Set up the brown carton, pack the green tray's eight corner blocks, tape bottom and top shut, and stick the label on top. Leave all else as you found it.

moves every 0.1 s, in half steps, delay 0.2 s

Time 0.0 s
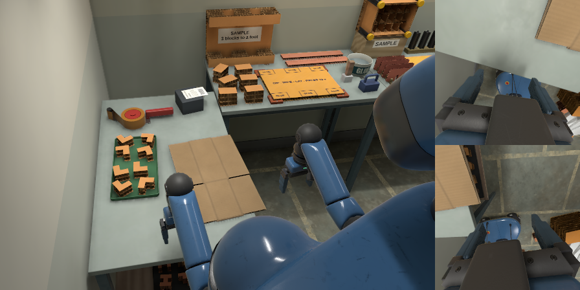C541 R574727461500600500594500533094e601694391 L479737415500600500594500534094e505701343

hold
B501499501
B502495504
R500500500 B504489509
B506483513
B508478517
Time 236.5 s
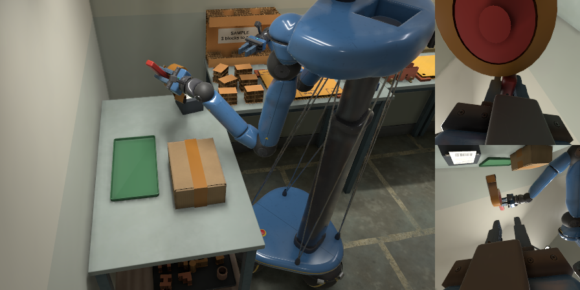C541 R532694642438507422578501438028e610721627 L443681569419500558456564437026e553729518

R502500501498500499500
hold
hold
R501498498
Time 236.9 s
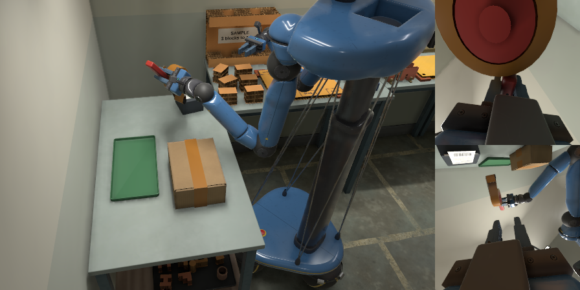C541 R532694642438507422578500438028e610721627 L443681569419501558456564437026e553729518

hold
hold
L497508505512500486500
L495516511519500474500
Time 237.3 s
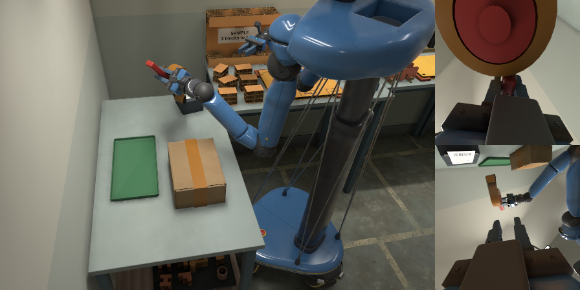C541 R532693642438507422578500438028e610721627 L443681569419500558456564437026e553729518

L492520512524500469500
L493520510524500469500
L495518511522500469500
L494520513522498469500
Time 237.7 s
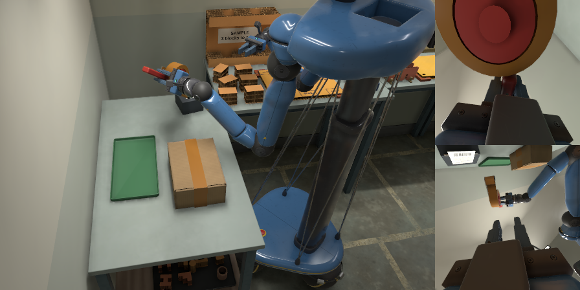C541 R532693642438507422578500438028e610721627 L442686571419508559471581449026e550729518

L492520512522496469500
L493520510522496469500
L495520511522496469500
L495520511521494470500
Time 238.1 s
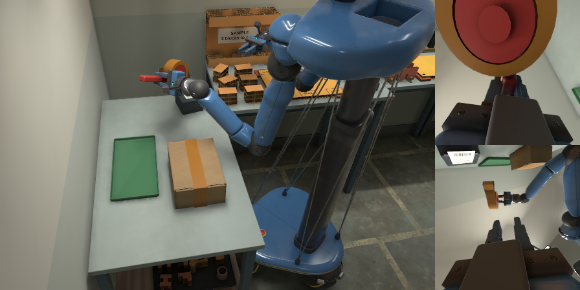C541 R532693642438507422578500438028e610721627 L440690574421518559493593463026e547728520

L493518510521494470500
L495518511522494469500
L495518511522492469500
L495520511520490468500
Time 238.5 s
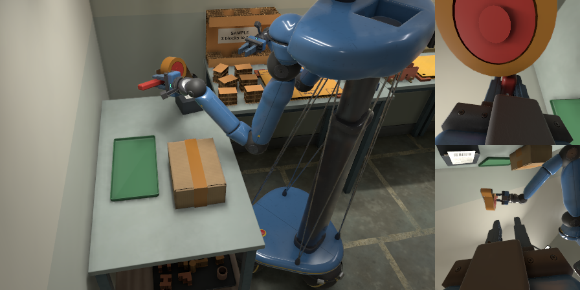C541 R532693642438507422578500438028e610721627 L438695576424526559516596478026e543728521

L495520511519490469500
L493518510519490469500
L495518511519490469500
L495518511519488469500
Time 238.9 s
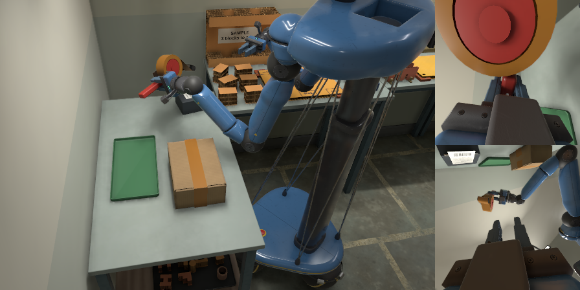C541 R532693642438507422578500438028e610721627 L436700579426536557540592494026e540727523

L496518509519486469500
L496518509519486469500
L496518509519486471500
L496518509519484471500
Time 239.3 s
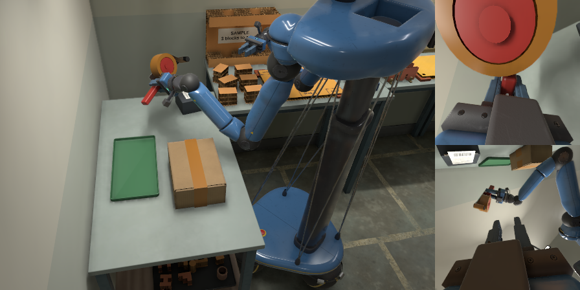C541 R532693642438507422578500438028e610721627 L435705581430545555560579512026e536726525

L493516510517484470500
L495518511516484472500
L496518509516482472500
L496516509516482472500
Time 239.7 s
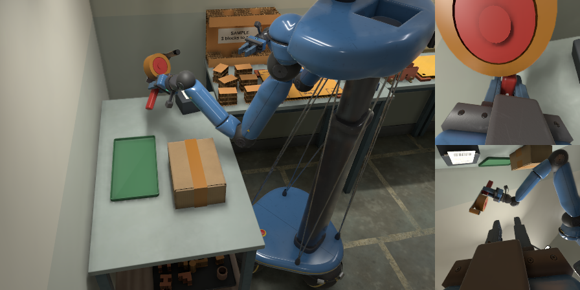C541 R532693642438507422578500438028e610721627 L433710584434554553573562529026e532725527

L496516509516482472500
L496518509513480473500
L496516509513478473500
L496516509513478473500
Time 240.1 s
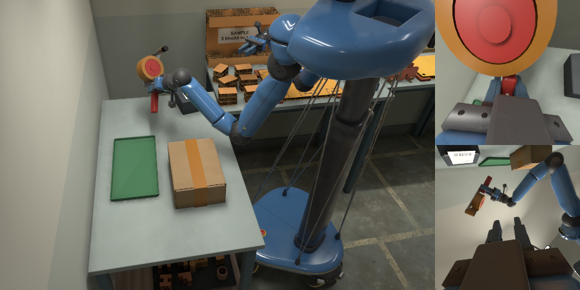C541 R532693642438507422578500438028e610721627 L432715586439562549579541546026e528723530

L496516509512478475500
L496516509511478477500
L496516507510478476500
L496516507510476476500
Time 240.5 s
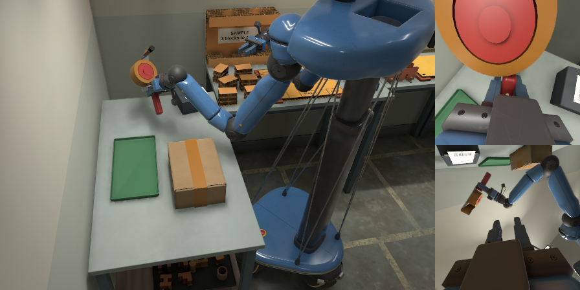C541 R532693642438507422578500438028e610721627 L430719588445571544575520563026e524721533

L496516509509476478500
L496516509509476478500
L496514507507474477500
L496514507506474478500
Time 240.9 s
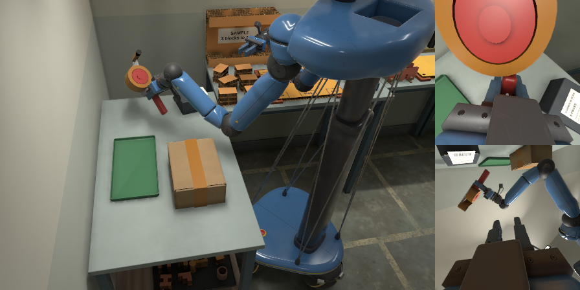C541 R532693642438507422578500438028e610721627 L429724590452578539564501577026e519718536

L496514507504474478500
L496514507503474479500
L496514507503472481500
L496514507502472479500
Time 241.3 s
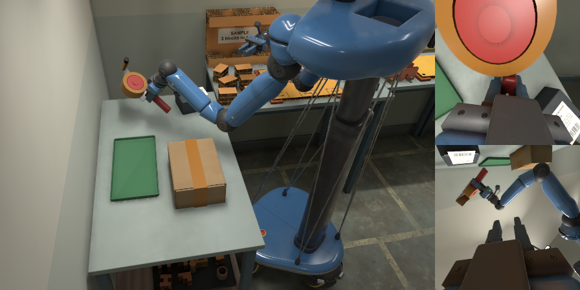C541 R532693642438507422578500438028e610721627 L428728592460586532545488588026e514715539

L497514505500472478500
L497514505498472481500
L497512505496472480500
L497510505496472480500
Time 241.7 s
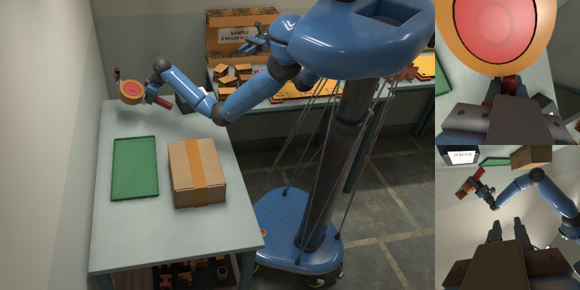C541 R532694642438507422578500438028e610721627 L427733593470592524521482596026e509710543

L499512506494472481500
L499512506492474480500
L498510504487476480500
L499508502486476480500
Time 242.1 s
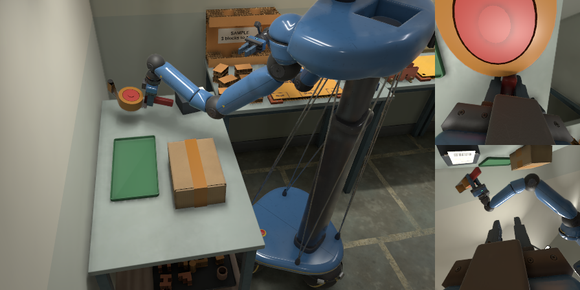C541 R532693642438507422578500438028e610721627 L426736595482597514497485599026e503703548

L501508503486476480500
L502506501486480480500
L502500501490490488500
L502496501
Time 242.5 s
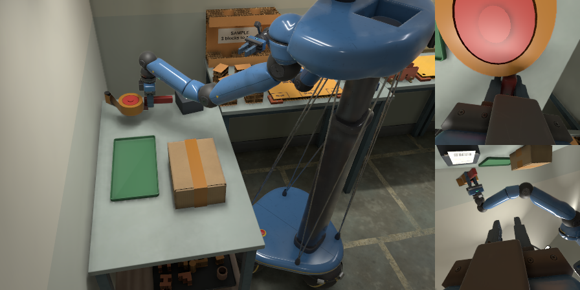C541 R532694642438507422578500438028e610721627 L426739595499600502478498597026e495692553

L503496499498500504500
hold
L500500500
L501528498
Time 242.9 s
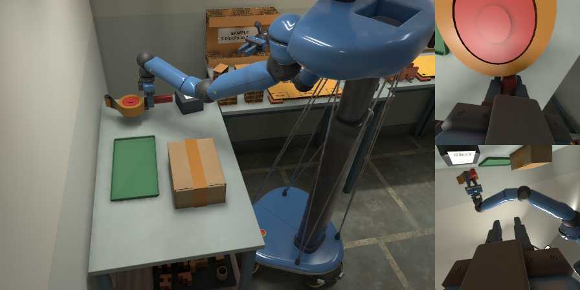C541 R532693642438507422578500438028e610721627 L427739595500600500476500597026e495691554

L504556497
L504566495
L501556498
L501540498
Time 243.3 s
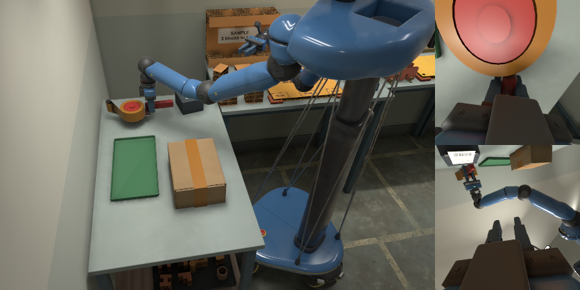C541 R532694642438507422578500438028e610721627 L427750595501600500477500597026e496693553

L501522498
L501508498
hold
L502498501
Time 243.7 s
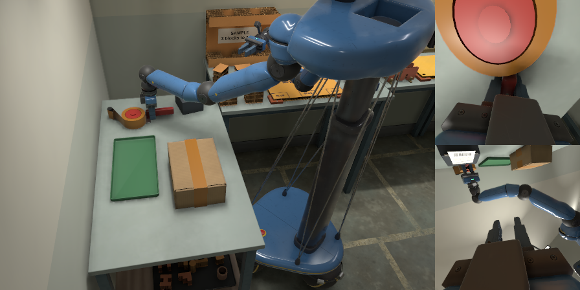C541 R532693642438507422578500438028e610721627 L427756594500600500477500597026e496694553

hold
L500500500500500500521
hold
hold
hold
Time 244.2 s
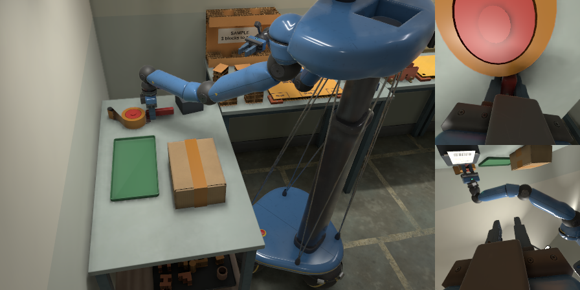C541 R532693642438507422578500438028e610721627 L427757595500600500476500597026e496693553

hold
hold
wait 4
L504498497
L506496496
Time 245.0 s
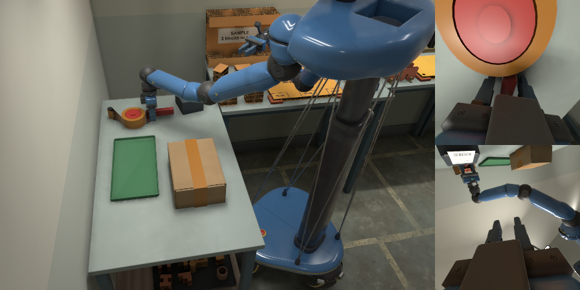C541 R532693642438507422578500438028e610721627 L427757595500600500477500597047e496693553

hold
hold
L500490500
L500452500
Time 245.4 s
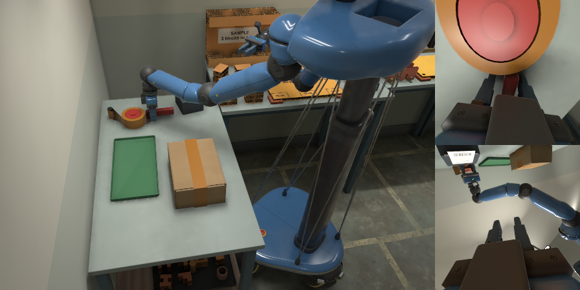C541 R532693642438507422578500438028e610721627 L428756594500600500477500597047e497695553

L503416504500502500460
L506422510502512501460
L512448517503522504460
L513466520504530506460
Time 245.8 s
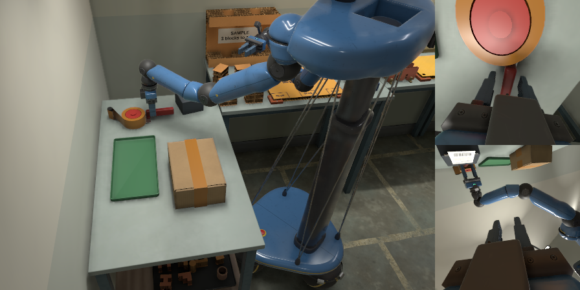C541 R532693642438507422578500438028e610721627 L428744595499600500478499598047e497694553

L513476520504534506473
L515480523505536504500
L517480524505536504500
L515480523505536507500
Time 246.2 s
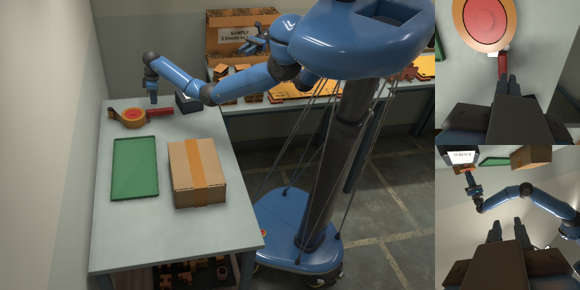C541 R532693642438507422578500438028e610721627 L431737599496600504502496600000e499696555

L515480523505536507500
L517482524504536506500
L517482524504536506500
L516480526506536505500
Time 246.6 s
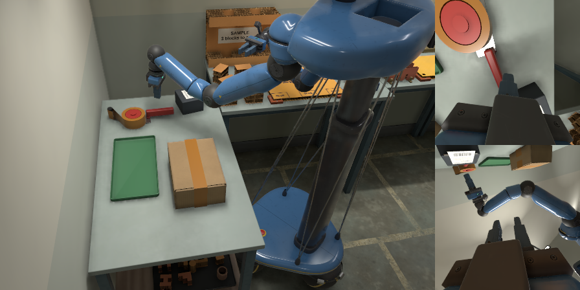C541 R532693642438507422578500438028e610721627 L435733605492599509530493595000e502698556

L516478526506534505500
L517480524505534507500
L517480524505536507500
L517480524504536506500
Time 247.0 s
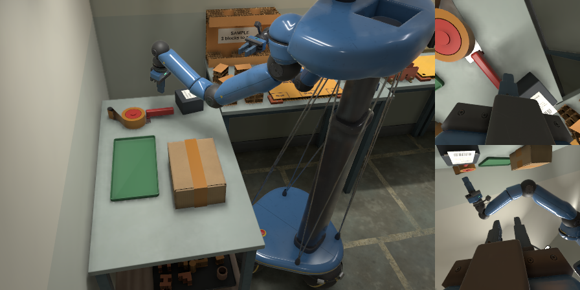C541 R532693642438507422578500438028e610721627 L438728610491598515555492583000e504699557

L517480524504536506500
L517480524505536507500
L517480524505536507500
L517480524505536504500
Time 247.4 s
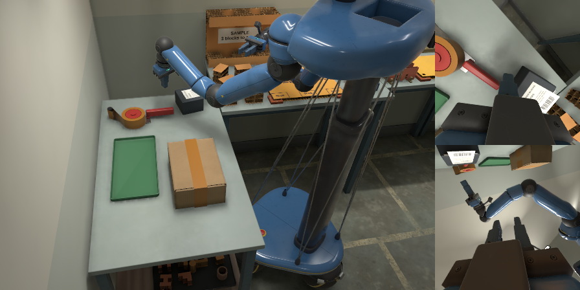C541 R532693642438507422578500438028e610721627 L442724616491597521576493564000e505699558

L517478524505536504500
L517478524505534507500
L519480525505534507500
L519480525505536507500
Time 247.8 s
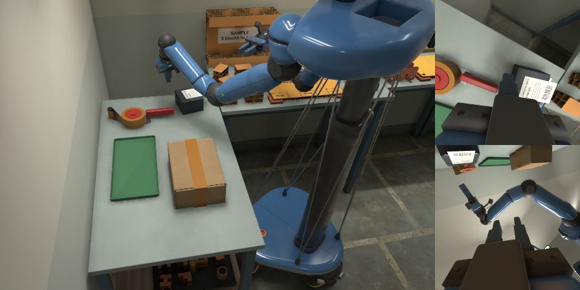C541 R532693642438507422578500438028e610721627 L446719621493596527591495541000e505698560

L519480525505536507500
L518480522505536504500
L518480522505536504500
L517480524505534507500
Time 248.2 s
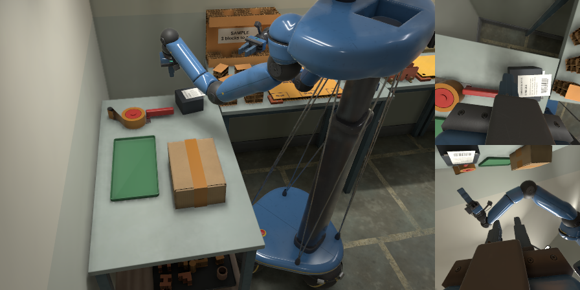C541 R532693642438507422578500438028e610721627 L450715627496595532599499514000e505697562

L519480525505536507500
L520478523504536506500
L520480523504536506500
L520480523505536507500
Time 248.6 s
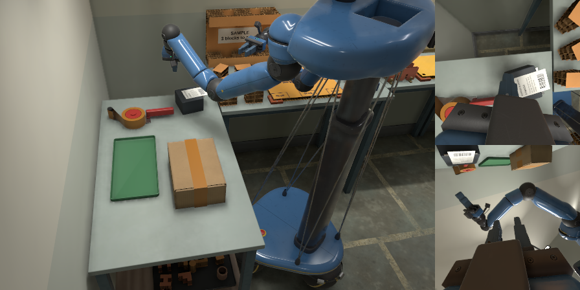C541 R532693642438507422578500438028e610721627 L454711632501593536599504486000e505694564

L520480523506534505500
L518480522506534505500
L518478522505536507500
L520478523505536507500
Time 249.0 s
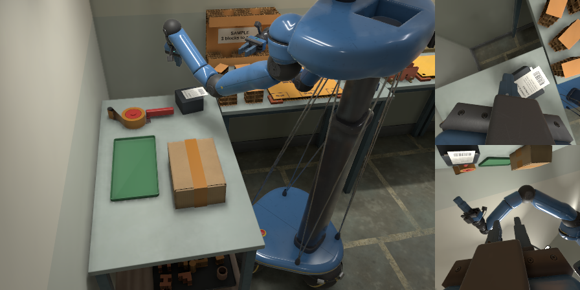C541 R532693642438507422578500438028e610721627 L458706637507592538591509460000e505691567

L519482520505534504500
L510488512503520504500
hold
hold
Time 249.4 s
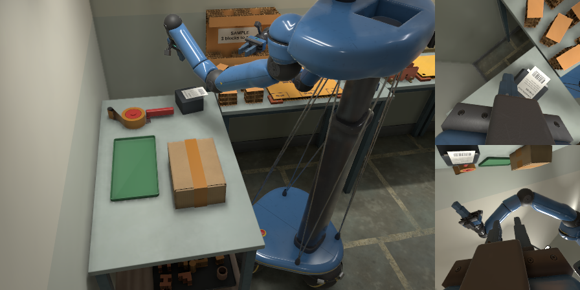C541 R532693642438507422578500438028e610721627 L462702642513591539578515439000e504688570

hold
B499500502
L502500501 B497499509
B494499519
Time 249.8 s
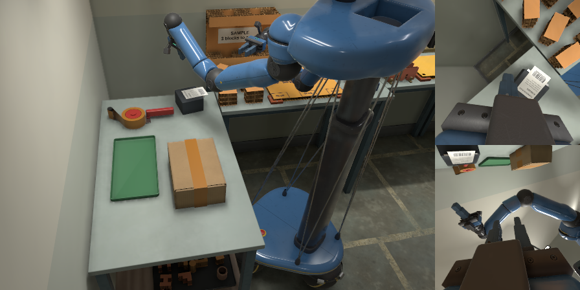C541 R532693642438507422578500438028e609721627 L462702642513591539577516439000e504688570

B490498529
B486497538
B483496547
B481496555
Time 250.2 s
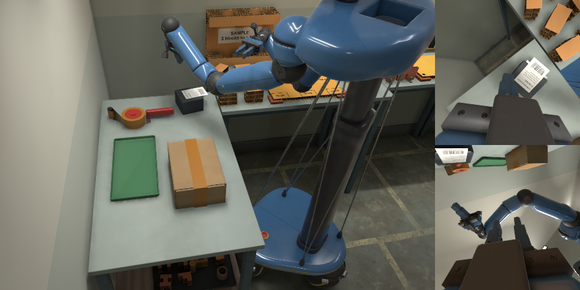C541 R528694633445507417583500445028e606721625 L458702627509591540582516445000e506688559

B479495561
B477494567
B476494572
B475494576
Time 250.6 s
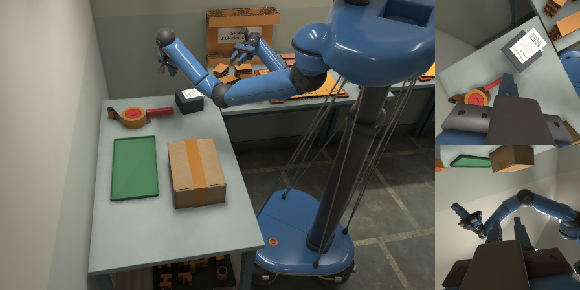C541 R521694612461507408592500461028e599721618 L453702593502591541591516462000e513688535

B474493577
B473493578
B473493578
B474494576
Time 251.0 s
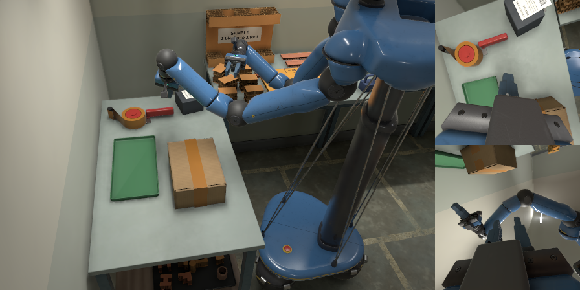C541 R518693584484507401599500484028e592721609 L457702550492591541598516484000e529688507

B475494573
B477494569
B479494564
B481495557
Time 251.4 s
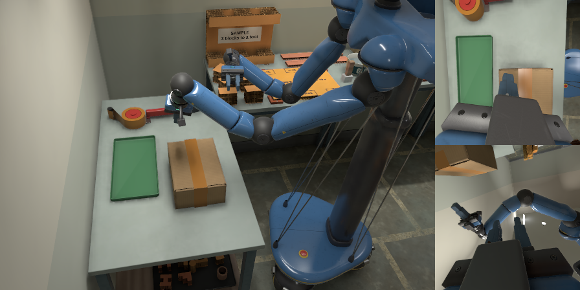C541 R521693557507507400600500507028e588721598 L470702510483591538599516507000e549688485

B483496549
B486497541
B489498532
B492499523
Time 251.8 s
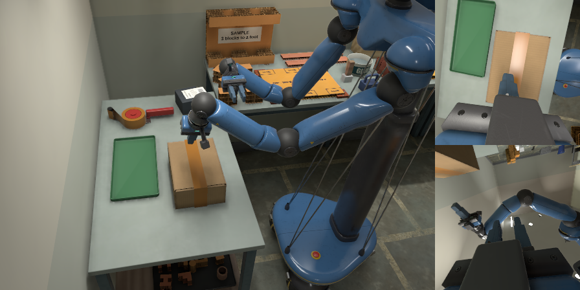C541 R527693540523507403597500523028e587721591 L484702485477591535596516522000e566688473

B495500513
hold
hold
hold
